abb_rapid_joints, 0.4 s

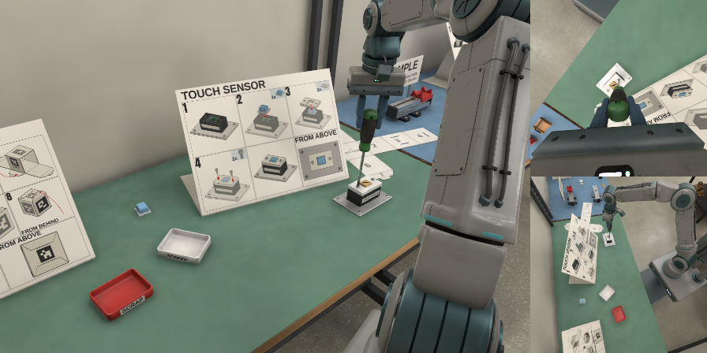R joints 78 31 33 84 -18 69 -169, 365 -458 226, 0 -1 -100, 81 58 0, 31. Torso joints 460. Base. Camera 29 374 636, 50 -67 -54, -79 -61 2
MoveAbsJ [78.2,31.2,32.5,84.4,-17.6,69.2,-168.9], vmax, fine, tool0;
g_MoveTo 31.3;
Set_torso [459.8];
Set_base [0.0,0.0,0.0];

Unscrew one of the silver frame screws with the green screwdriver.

MoveAbsJ [78.7,31.5,33.1,84.8,-17.8,68.6,-171.3], vmax, fine, tool0;
g_MoveTo 25.9;
Set_base [0.1,0.0,0.0];
